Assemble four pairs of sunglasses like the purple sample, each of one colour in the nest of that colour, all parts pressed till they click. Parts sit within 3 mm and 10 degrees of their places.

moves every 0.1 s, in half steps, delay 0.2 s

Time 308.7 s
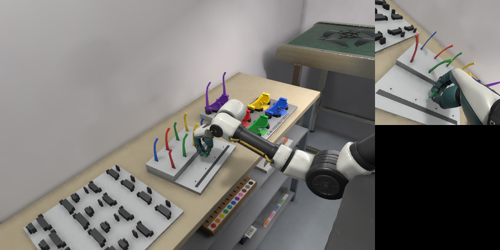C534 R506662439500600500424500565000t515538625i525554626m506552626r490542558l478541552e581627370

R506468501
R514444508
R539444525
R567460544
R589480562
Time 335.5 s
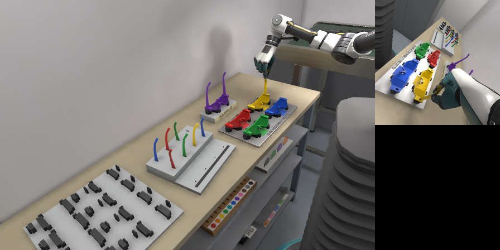C534 R587640546502600504426504432000t516538624i517552626m506545563r490543556l478542551e653599504

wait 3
R500496496
Rt501509497
hold
hold
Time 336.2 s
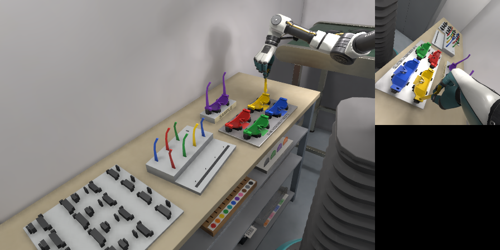C534 R587640547503600504427505432000t516538624i517552626m506545563r490543556l478542551e652599504

R501502498
R501508498
R501510498
R502508497
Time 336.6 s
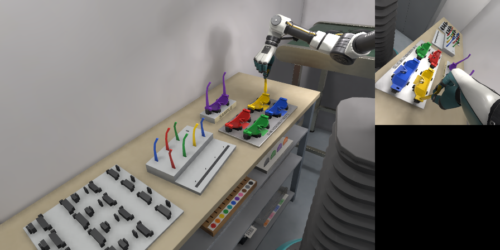C534 R587641547503600504427505432000t516538624i517552626m506545563r490543556l478542551e652600503

R502504497
hold
hold
hold
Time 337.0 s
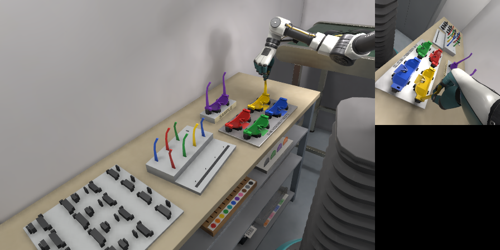C534 R587643547503600504427505432000t516538624i517552626m506545563r490543556l478542551e651600503

hold
Rt501504499i500496499
Rt500499500i500499500
Rt500498500i500502500
Rt500496500i500504500
Rt500490499i499514499m500499503r500499502l500499501
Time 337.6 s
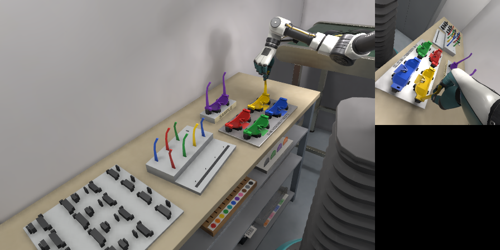C534 R587643547503600504427505432000t516537625i517553626m506545563r490543556l478542551e651600503

Rt500487499i498520498m500499507r500500504l500500503
Rt500492500i498514498m500498507r500499504l501498504
Rt500499501i499505500m500500503r500497504l501498506
Rm500500502r500498504
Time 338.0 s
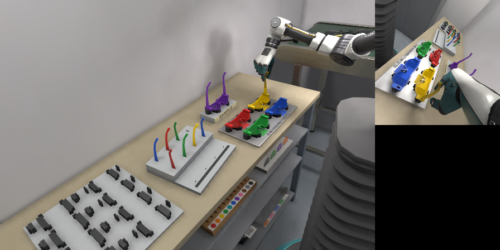C534 R587643547503600504427505432014t516526624i516566625m506544567r490542559l478541553e651600503

Rm500499503r500498504l500500503
R501488494t499501500r500500502l500500502
R502474489i499499500m500500502r500500502
R501464487m500501502r500500502
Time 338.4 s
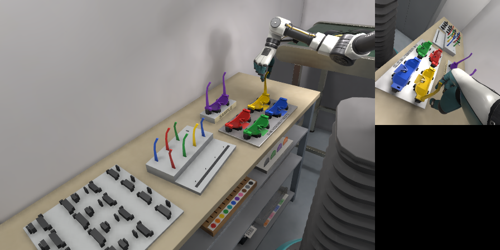C534 R587643547503600504427505432014t516527625i516568626m506542571r490540564l478539558e651600503

R502462485r500500502
R503470488
Rm500501501
hold
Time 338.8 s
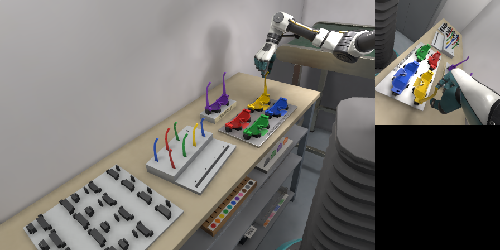C534 R587636545503600504427505432013t515527625i515568626m506543573r490540566l478539559e655598504

R499496497
hold
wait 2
R514498488493500508500
R528502480486500512500
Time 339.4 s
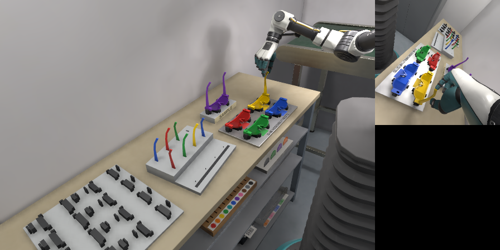C534 R587635544503600504427505432014t515527625i515567626m506544574r490540566l478539559e655598504

R534502490488500512500
R528504500493500508500
R517510503
R506514501
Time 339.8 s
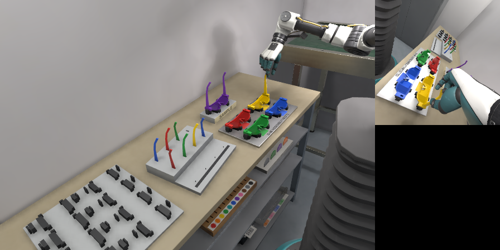C534 R592636542495600497427495432014t515527625i515567626m506544574r490540566l478539559e664593506

R503510502
R509506505
R510504506
R509510505
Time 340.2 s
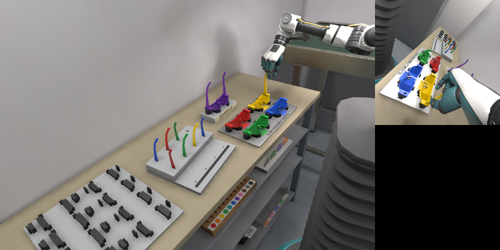C534 R594639543495600496427493432014t515527625i515567626m506544574r490540566l478539559e665593506

R505518503m500500501
R502524501
R502524501m499500502
R502524501
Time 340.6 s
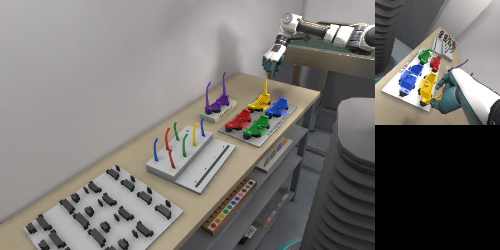C534 R595640544493600496427492432014t515527625i515567626m506544573r490540566l478539559e665593506

Rm499499503
Rm500499503
hold
Rm500499504
R501520498
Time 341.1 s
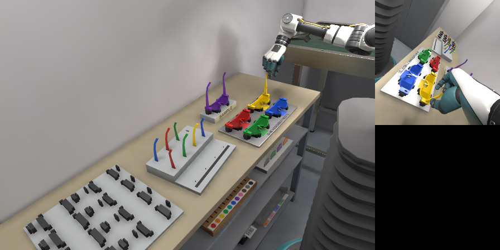C534 R595640545492600496428491432014t515527625i515567626m506544573r490540566l478539559e664593506

R501506498
R501484498m500500503
R499458497
R499434495
R492434486m500500499
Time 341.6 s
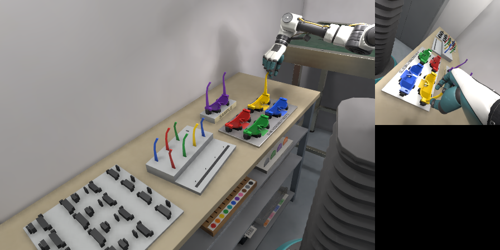C534 R596639545494600496427492432013t515527625i515567626m506543576r490540566l478539559e665592506

R481448477
R457472456500496500500
R429490435500494500500m500501499
R411498419501494498500
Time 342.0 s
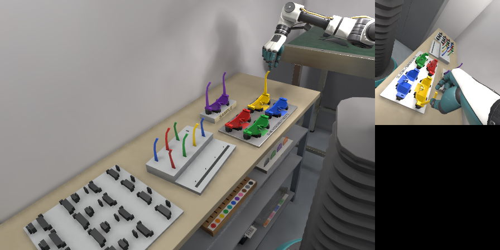C534 R594627543495600496427494432013t515527625i515567626m506543576r490540566l478539559e667587508

R400498410501494498500
R397498406500492500500
R397498406500492500500
R399498408501492498500
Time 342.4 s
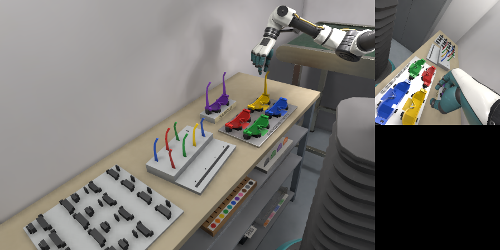C534 R576626527496600496430494428013t515527625i515567626m506543575r490540566l478539559e654599503

R399496408503492499500
R400496406502494501500
R402496407500494500500
R402496407501492498500
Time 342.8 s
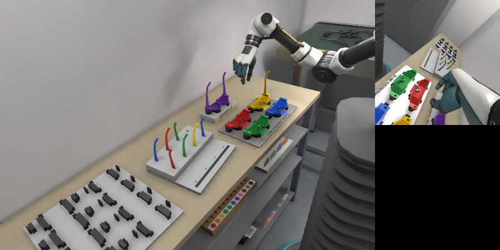C534 R553626507497600496435495424013t515527625i515567626m506544575r490540566l478539559e627613490

R400498406503492499500
R401498409502494501500
R403496410502494501500
R409498414502492501500
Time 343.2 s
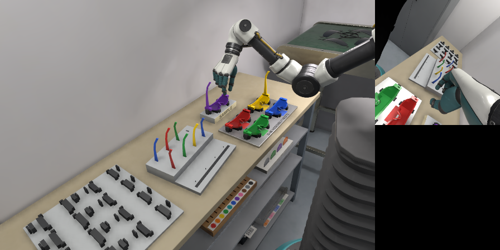C534 R531626487498600496439496421013t515527625i515567626m506544575r490540566l478539559e602614470

R423504426502494501500
R451522453
R477534477502498501500
R493526491
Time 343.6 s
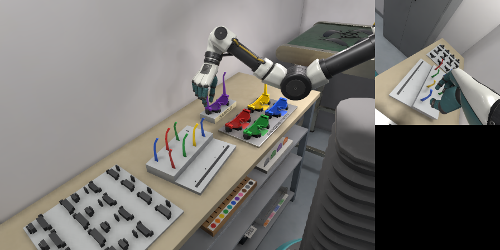C534 R511627470499600497443496418013t515527625i515567626m506544575r490540566l478539559e586606454

R499506497
hold
hold
hold
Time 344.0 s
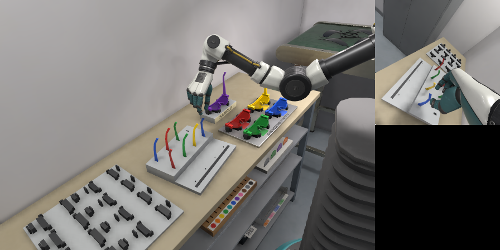C534 R508632467498600497444497417013t515527625i515567626m506544575r490540566l478539559e585605452

R499516495
R495536492
R495544497
R495540504
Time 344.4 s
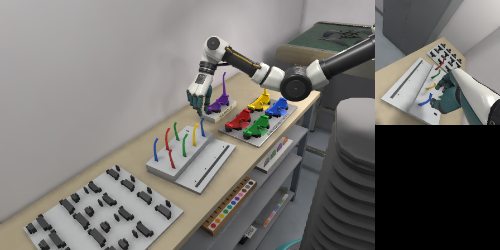C534 R508635466498600497444497417013t515527625i515567626m506544575r490540566l478539559e586605452

R498540508
R495538509
R495536509
R496530507
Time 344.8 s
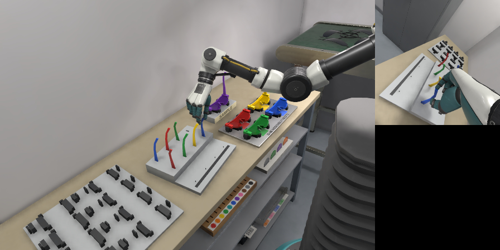C534 R506645468498600497444497417013t515527625i515567626m506544575r490540566l478539559e586606452

R498516503
hold
hold
hold
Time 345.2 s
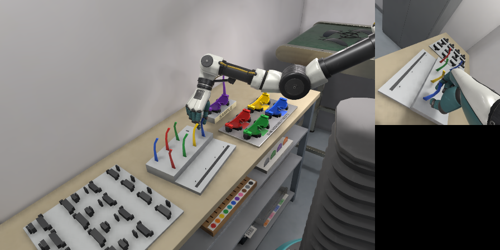C534 R505650469498600497444497417013t515527625i515567626m506544575r490540566l478539559e586605454

hold
Rt500506500i500494500
hold
Rt500506500i501494500
Rt500506500i501493500
Rt500506500i501494500
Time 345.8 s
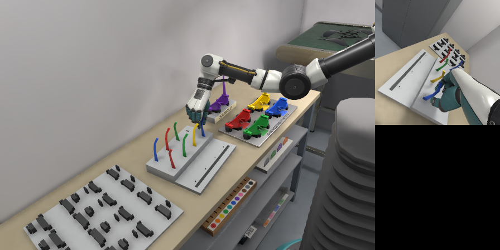C534 R505650469498600497444497417006t515532625i515562626m506544575r490540566l478539559e586605454

Rt500506500i500493500
Rt500506499i501493499
Rt500503499i500495499
R502488497t501506498i501494498m500500499r500501499
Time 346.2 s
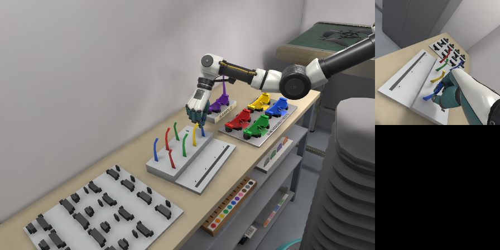C534 R505650469498600497444497417000t515538625i516556626m506544575r490540566l478539559e586605454

R502470497t501510496i502491496m500500497r500500497l501500497
R501454498
R501446498t501510497i502491497m500500497r500500497
R503438499500502500500m500500497r500500497l501501498
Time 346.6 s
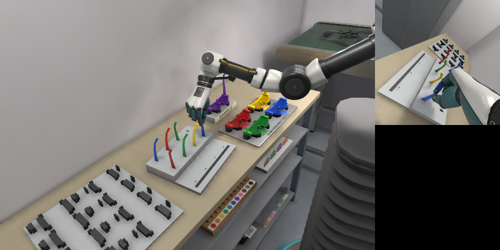C534 R506647469498600497444497417000t515539624i517554626m506544573r490540564l479539558e586605453

R507430504i501490497m500500497r500500497l501501498
R521440527498504499500
R542466558497508501500m500500497r500500497l500500498
R562488583497512501500
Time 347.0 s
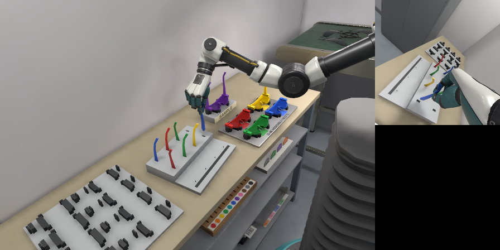C534 R506633471498600497443496418000t515540624i517554626m506544569r490540561l479540555e585603454

R577496597497514501500m500500497r500501497l500500498
R585498599499514502500
R590498595499512502500m500500497l500501498
R594496588500510500500
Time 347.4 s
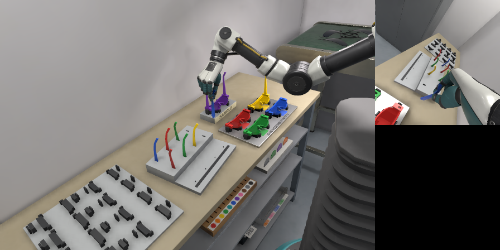C534 R520631490497600496435495424000t515540624i516554626m506544566r490540558l479540553e594608466

R600496583504508498500t502509497m500501498r500501499
R607498575507504497500
R611498568505502496500
R616496559506500494500r499501499l500501500
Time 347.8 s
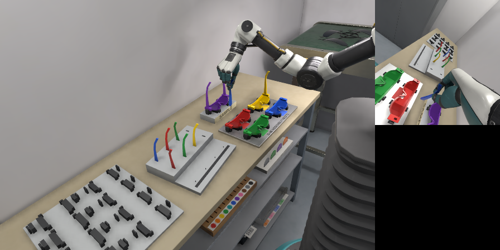C534 R542631509496600498430496428000t515540624i516554626m506544563r490541557l478541551e613612482

R616496548508498491500
R605496535508496491500
R582496523505496491500
R549496511503496495500
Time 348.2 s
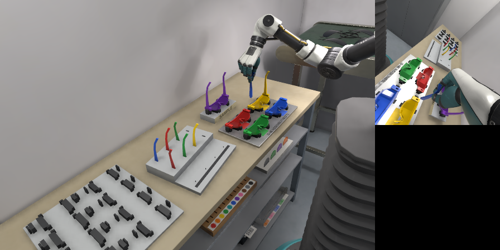C534 R567631522501600504431504428000t515539624i516554626m506545563r490542556l478542551e638610495

hold
R503498499
hold
hold
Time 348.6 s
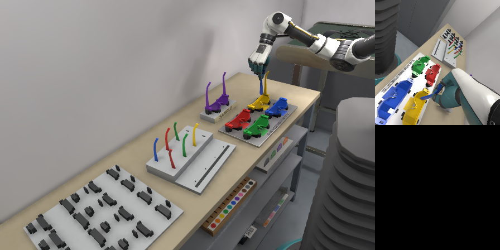C534 R576631525504600506432507427000t515539624i516554626m506545563r490542556l478542551e650605500

hold
hold
B494496495
B485491486
B477486479
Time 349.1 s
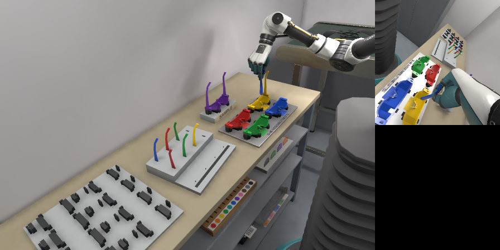C534 R576631525504600506432507427000t515539624i516554626m506545563r490542556l478542551e650605500

B473483476
B474484477
B480487481
B490493490
